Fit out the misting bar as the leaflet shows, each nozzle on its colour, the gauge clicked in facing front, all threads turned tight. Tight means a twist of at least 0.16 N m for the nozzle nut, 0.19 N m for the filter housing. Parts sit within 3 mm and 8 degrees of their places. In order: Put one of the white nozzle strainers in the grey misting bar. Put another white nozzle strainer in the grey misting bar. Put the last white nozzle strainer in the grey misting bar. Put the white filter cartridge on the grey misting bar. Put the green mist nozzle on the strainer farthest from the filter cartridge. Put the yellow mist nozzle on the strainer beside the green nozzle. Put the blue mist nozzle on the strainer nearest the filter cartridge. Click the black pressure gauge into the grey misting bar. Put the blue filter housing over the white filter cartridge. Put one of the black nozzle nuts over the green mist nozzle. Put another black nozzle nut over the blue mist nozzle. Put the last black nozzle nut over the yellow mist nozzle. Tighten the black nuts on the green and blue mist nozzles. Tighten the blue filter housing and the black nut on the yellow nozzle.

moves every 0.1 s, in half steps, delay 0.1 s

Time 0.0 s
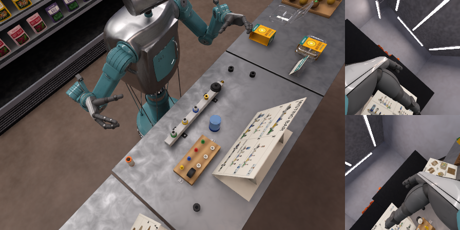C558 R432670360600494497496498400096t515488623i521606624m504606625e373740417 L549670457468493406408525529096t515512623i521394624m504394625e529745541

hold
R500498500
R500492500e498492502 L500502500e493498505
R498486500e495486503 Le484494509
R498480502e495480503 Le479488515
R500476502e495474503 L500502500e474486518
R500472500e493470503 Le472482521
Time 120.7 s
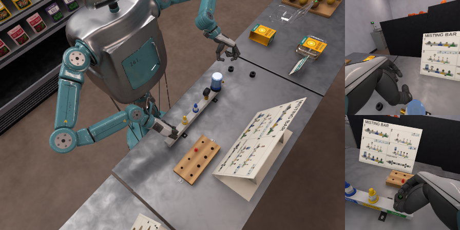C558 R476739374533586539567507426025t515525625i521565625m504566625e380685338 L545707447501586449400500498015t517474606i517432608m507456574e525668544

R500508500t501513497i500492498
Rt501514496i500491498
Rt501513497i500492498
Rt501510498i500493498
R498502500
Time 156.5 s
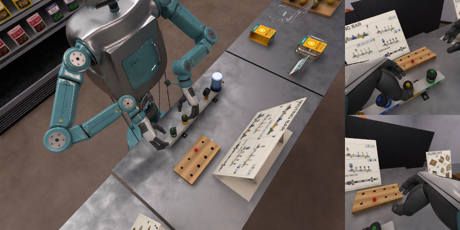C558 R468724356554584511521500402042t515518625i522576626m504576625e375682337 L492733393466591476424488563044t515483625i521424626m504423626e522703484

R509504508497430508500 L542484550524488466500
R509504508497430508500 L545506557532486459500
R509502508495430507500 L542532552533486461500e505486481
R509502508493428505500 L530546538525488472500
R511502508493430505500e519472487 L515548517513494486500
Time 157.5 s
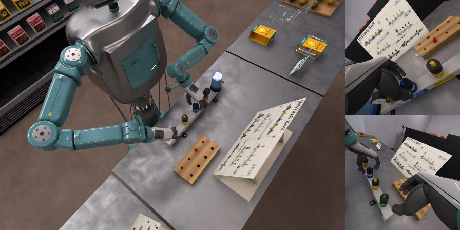C558 R471726361503592540600500492042t515518625i522575626m504576625e376666332 L505742408500600500414500552044t515483625i521424626m504424626e523700482

R507502516492428499500
R505502515492428497500
R506502513493430495500
R506502513491430494500
R506504513491430494500e570504506
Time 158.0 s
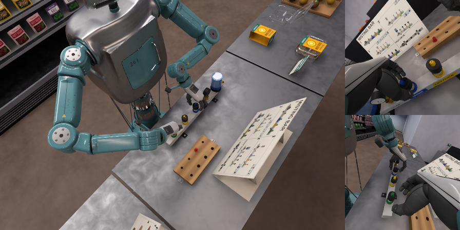C558 R472727364482594528584500555042t515518625i522575626m504576625e392670332 L505742408500600500415500552044t515483625i521424626m504424626e523700483

R506504513493430493500e569502510
R504504511495430493500e567504514
R504504511495430491500e564502516
R504504513495430491500
R504504513497430491500
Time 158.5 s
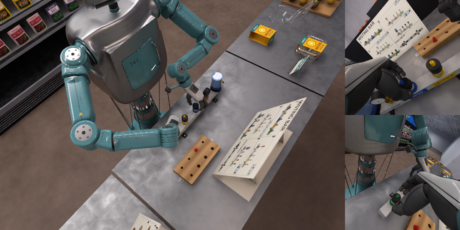C558 R473728367477597508533500594042t515518625i522575626m504576625e410672335 L505742408500600500415500552044t515483625i521424626m504424626e523700483

R502506511500432490500
R502506511500432490500
R502506511501430492500e549494523
R502506511501430492500e547492523
R502508511503430492500e541496523
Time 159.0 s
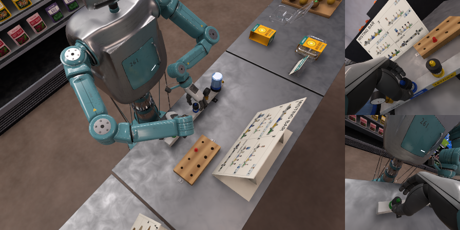C558 R474729370485599496470500595042t515518625i522575626m504576625e424672341 L505742408500600500415500552044t515483625i521424626m504424626e523700483

R503508509506430491500e537500523
R503508509505432493500e533496522
R503510509507432493500e533480518
R503512509507430495500e533472518
R503514509507430495500e531476518
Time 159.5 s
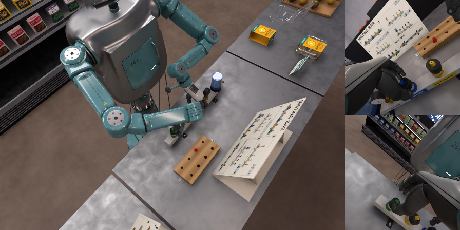C558 R475732372496600495418500558042t515518625i522575626m504576625e434670347 L505742408500600500415500552044t515483625i521424626m504424626e523700483

R503516507509430497500e527484519
R501524504508446499500e523488518
R502534502504470499500e514496513
R500538500e508508510
R500532500500498500500
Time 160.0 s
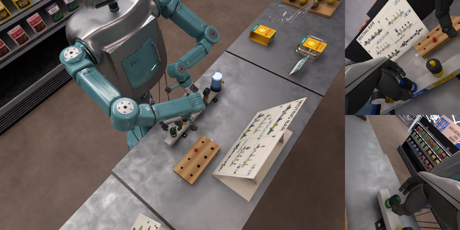C558 R476737374500600500400500510042t515518625i522575626m504576625e441666351 L505742408500600500415500552044t515483625i521424626m504424626e523700483

R500522500
hold
hold
hold
Rt500505500i500494500m500495500 Lt500494500i500506500m500505500
L500500500500502500500
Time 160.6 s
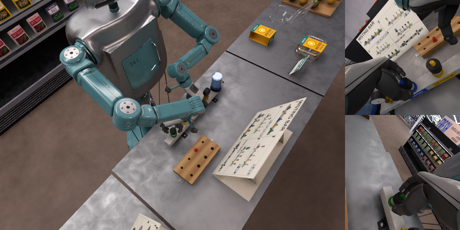C558 R476742374500600500400500509042t515518625i522575626m504576625e441668353 L505742408500600500415500552044t515483625i521424626m504424626e523700483

R500500500500502500500t500505500i500493500m500494500 Li500506500m500505500
Rt500505500i500493500m500494500 L500498500500502500500t500495500i500506500m500506500
R500500500500502498500t500505500i500493500m500494500 Lt500495500i500506500m500505500
R500500500500502498500t500505500i499499500m500494500 L500500500500502500500t500495500i500506500m500506500
R500500500500502500500t499500500m500494500 Lt500500499i500501500m500506500
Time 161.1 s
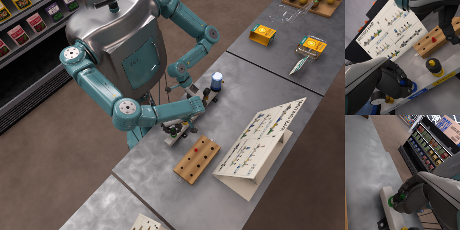C558 R476742374500600500400500510027t516525625i522567626m504567626e441668352 L505742408500600500415500553028t516476625i521433626m504432626e524700483

R500500500500510500500t500505499i499493498m501499499 L500500500500510500500t500497499i500502499m500501499
R500500502500546500500t501509498i500490498m501498499 L500500500500546500500t500492498i500505499m500501499
R500500502500584500500t501511497i500490498m500498498 L500500500500584500500t500488497i500507498m500501498
R500500502500602500500t501509498i500492498e454510463 L500500502500602500500t500487497i500508498m500503499e551438568
R500500500500606500500 L500500502500606500500t500487497
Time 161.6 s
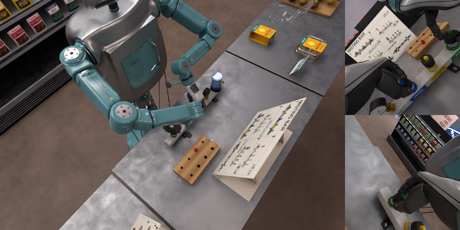C558 R475742374500600500409501542025t515525625i522566626m504566626e437670349 L504742408500600500437500577025t516475624i521435626m504434625e528696490

R502500500502604500500 L500500502500606502500
R502500500502600498500t502510498e424504458 L500500502500604502500i499508498e534424514
R500500500500590498500t502511498i499491498m501497499 L502500500500592502500
R500500500500580500500t502512497 L502500500500580502500e521434473
R502500500502576500500i499490497 L502500500500574500500
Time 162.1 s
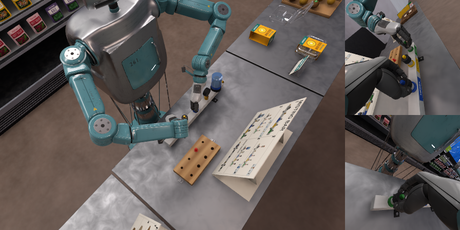C558 R475742374501600499479501598025t515525625i522566626m504566625e419671338 L504742409500600500525500597025t516474624i521435626m504434625e538677497

R502500500502574500500e439492479 L504500499500574500500
R500500500500574500500 L504500499500576500500
R502500500500574500500 L502500498500576500500
R502500498500572498500e458474486 L502500498500572500500
R500500498500568498500 L500498498500568500500
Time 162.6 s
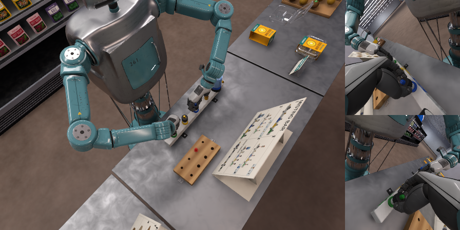C558 R476743374500600499546501589025t515525624i522565626m504566625e404669333 L504742409500600499581500559025t517474624i521434626m504434625e539672487

R500500498500566500500 L500498498500568500500t498489498
R500500500502566500500e472504497 L500500498500568500500
R500500502502566500500e460542505 L500500498502568498500
R502500502502568500500t503512498i499491498e457570513 L500498498502568498500
R502502500500580500500e464580520 L500500498500578498500
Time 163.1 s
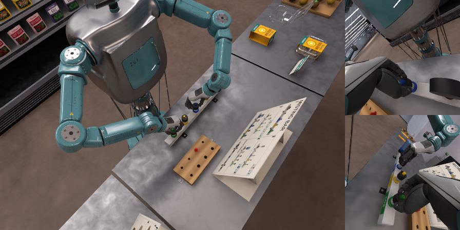C558 R476743374500600500589500546025t514525624i522565626m504566625e395669332 L505742409500600499600500501025t517474625i521434626m504434625e534675473

R500500498500594500500 L500500498500592498500
R501500496500604500500t504512497 L500500498500602498500e456484419
R503500496500608500500 L500500498500606498500e455478423
R503500496498608500500 L500500498500608498500
R500500498498606500500e573562548 L500500498502606498500e461482446
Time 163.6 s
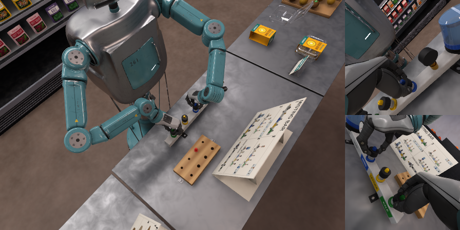C558 R476743374500600501593500464025t516526625i522565626m504566625e394688339 L505742409500600499568499426025t516474625i521434626m504434625e525672454

R500500498498578500500 L500498498502576498500
L498498498500536498500
R500500500500508502500
hold
Rt502511498i499493498m499497499 Lt498490498
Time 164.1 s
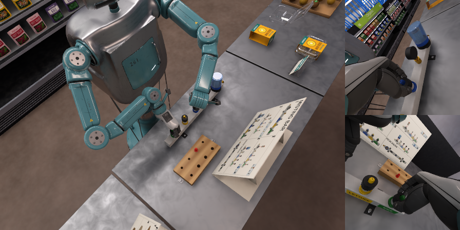C558 R476743374501600500561500421025t516525625i522565626m504566625e405697346 L505742409500600499520499402025t516474625i521434626m504434625e520669447

Rt501505499i500497499m500499499 Lt499496499i500504499m500502499
Rt500499500i500501500m501500500 L498500498500498498500t500501500i500499500m500499500
R498500500500498502500t500499500m501501500 L496500497
R498500500500496502500t500498500i500502500m500502500 L496500499502496500500t500502500i500499500m500498500
R500502500500468500500t500498500i500502500m500503500e479476480 L498502500500468500500t500502500i500498500m500498500
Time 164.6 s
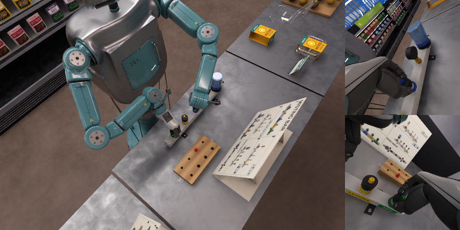C558 R476743374500600500562500421028t516524625i522566626m505566625e405697346 L505742409500600499520499402028t516475625i521432626m504432626e519669447

R500502500500426500500t500496500i500504500m500504500 L498502500500426500500t500504500i500496500m500496500
R498500500500400500500t500496500i500507500m500505500 L500500502500400500500t500504500i500494500m500496500
R498500502502392500500t499498500i499505499 L500500502500394500500i500496500e544512559
R498500502502394500500t499500500 L500500500500396500500i500499500
R498498502502398500500e485432473 L500500500500400500500
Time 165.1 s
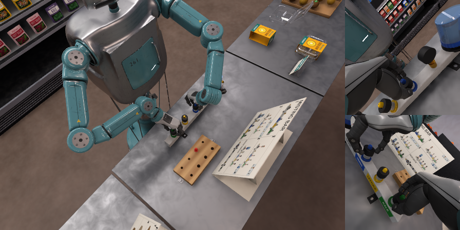C558 R476743374499600499597501475038t516520625i522573626m505572625e393685337 L504742408501600500576499435037t516479625i521426626m504428626e525672455

R498498500502408500500e508426475 L500500502500408502500t499500500
R500498498502420498500t500501500 L500500502500420502500
R501498496502426498500i500499500 L500500500500426500500e527496564
R500498498500428500500 L500500500500428500500
R500500498500428500500 L500500500498428500500
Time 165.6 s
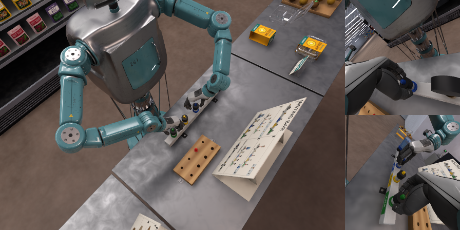C558 R475743374499600500585501553037t515521625i521573625m505573625e395669332 L504742408501600500599499511038t515480625i521427626m504427626e535673474

R500500500502426500500e541504507 L500500500498428500500e518486556
R502498502502428500500 L498500500500428500500
R500498502500430500500 L500500500500430500500e513466531
R498500502500432500500 L500500500500434502500
R500500500500432500500 L500500500498434502500e505494529
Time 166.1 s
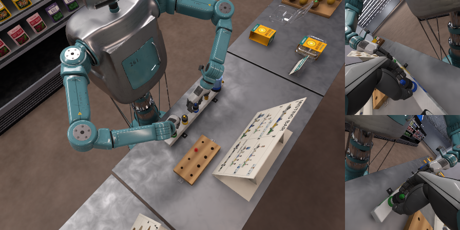C558 R476743374499600500535501594037t515521625i521572625m505573625e406670334 L504743408502600501572498570038t515480625i521427626m504427626e540668487

R500500500500432500500 L496500499500432502500e497538540
R502500500500432500500 L498500500500432502500e486570544
R500500500500426500500 L502500498500426500500e477582537
R500500500500414500500 L502500498498412498500
R500500498500404500500e576494542 L505500497498400498500
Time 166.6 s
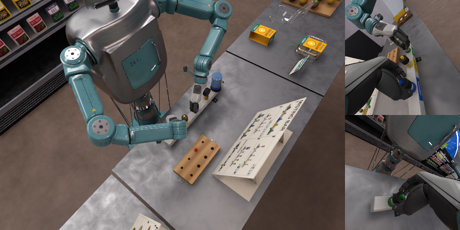C558 R475743374500600500471500596037t515521625i521572625m505573625e421672340 L504743409500600501518499598038t515480625i521427626m504427626e538678496

R500500498498396500500 L505498497498394498500
R500500498498394500500e564486542 L503498496498392498500
R500502500498394500500 L500500498498392500500e454558427
R500502500500406502500 L500500498500406500500
R500500500500446502500 L500500500500446498500
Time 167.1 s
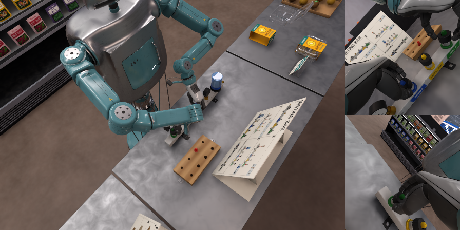C558 R476743374500600500405500533037t515521625i521572625m505573625e438669350 L504742408499600499430500571038t515480625i521427626m504427626e528696488

R500500500500482500500 L498502500502482498500e492504478
L498502500
hold
Rt500505500i500497500m499496500 Lt500494500i500506500m500505500
R500500500498502500500t500506500i500496500m499495500 Lt500493500i500508500m500506500
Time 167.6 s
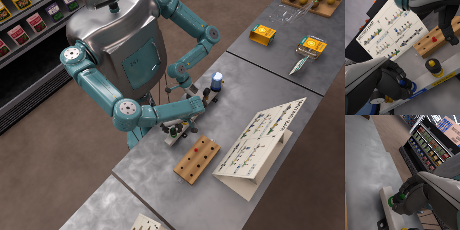C558 R476743374500600500400500508037t515521625i521572625m505573625e441669352 L504742408500600500414500552038t515480625i521427626m504427626e524699482

Rt500506500i500496500m500495500 Li500508500m500506500
R500500500500502500500t500502500i500496500m500495500 L502500500500502500500i500508499m500506499
Rt500500499i500496500m500495500 Lt500500499i500503499m500503499
R500500500500502500500i500501500m500495500 L500500502500502498500t501494498i499505498m500501499
R500500500500516498500t500506499i500499500m500500499 L500500502500516500500t501489497i499507498m500501499
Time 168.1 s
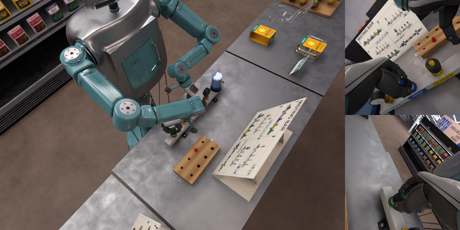C558 R476743374500600500400500510027t515525625i521568625m504566626e441669352 L505742408500600500415500553026t515476625i522435626m504434625e525699482

R502502500500554498500t501510498i500497499m500500499 L500500500500554500500t501486497i499509498m500503499
R500502500500590500500i500496499e464508473 L500500500500588500500e546448563
R500500500500604500500t501507499m500497499 L500500502500604500500t500488498
R500500500500606500500t501508499i500495499 L500500502502608500500
R500500500500604498500t501509499e427506454 L500500502502606502500t499488497
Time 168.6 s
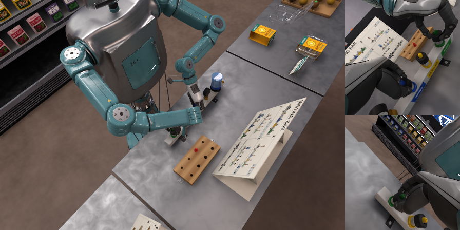C558 R476743374500600499421501561026t515527624i521568625m504567625e434671347 L504743408501600500455500589024t516474624i521435626m504435625e532690493

R500500500502600498500i499494499 L500502502500602502500e533422508
R500500502502588500500t502509498 L502500502500590502500
R500500502502576500500t502510497i499493498m501496499 L502500500500576502500
R502500500500572498500e439494477 L504500501500570502500
R502500500500572498500 L504500499500572500500
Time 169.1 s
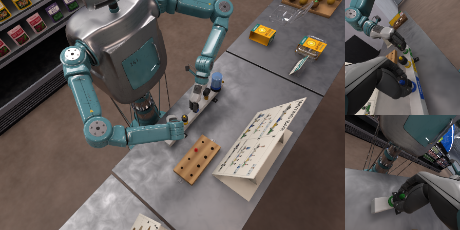C558 R476743374500600499495501600025t515527625i521568625m504566625e415672337 L504743409501600501539499592024t515474624i521435626m503434625e539672494

R502500500500572500500m500497499 L502500498500574500500e497494461
R502500500500572500500 L502500498502574500500
R502500500500572500500e456480486 L502500498502572500500
R502500500500570498500 L500500498500570500500
R502500500502568498500 L500500498500570500500t498489497m501503499
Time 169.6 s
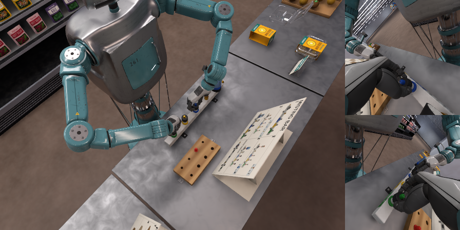C558 R476743374500600498558502582025t516527624i521567625m504566625e402668333 L504743409501600500587499549024t516474624i521435626m504434625e538671484

R502500500502568500500e465514500 L500500498502570500500e479504437
R502500502502570500500e458550509 L500500498502570500500
R502502502500572498500e456574517 L500500498500572500500
R502502500500584498500e469580525 L500500498500584498500
R502500498500596500500 L500500498500596498500
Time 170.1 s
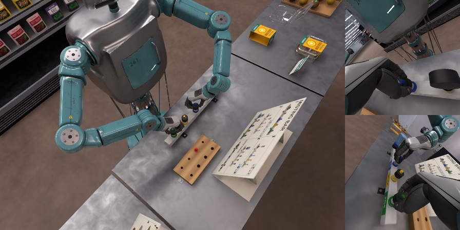C558 R476743374500600499595500532025t514526624i521567625m504565625e392675333 L504743409500600500599500486024t516474624i521435626m504434625e533673468

R503500496500604500500 L500500498502604498500
R503502496500608498500 L500500498502606498500e450488426
R503500496498610498500 L498500498502608498500
R502500498498604500500 L498498498502604498500
R502500498498570502500 L498498498502568500500t497489497
